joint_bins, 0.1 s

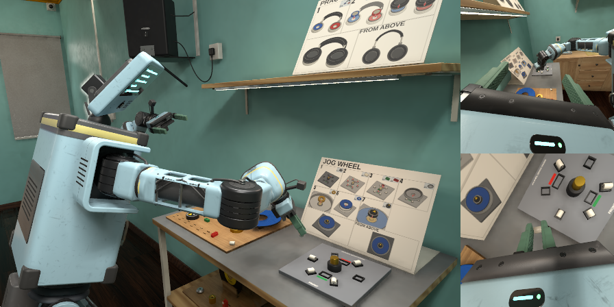R joints 92 64 -79 104 -131 85 88, 542 -445 89, 36 -38 -85, -72 -69 0, 17. L joints 76 52 -27 126 114 -46 142, 408 103 419, 19 -98 -7, -92 -15 -36, 110. Torso joints 458. Base. Camera -220 -1069 538, 60 78 -19, 78 -62 -5

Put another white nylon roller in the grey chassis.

127 126 129 114 128 124 126 0 128 128 128 128 128 128 128 255 128 128 128 128
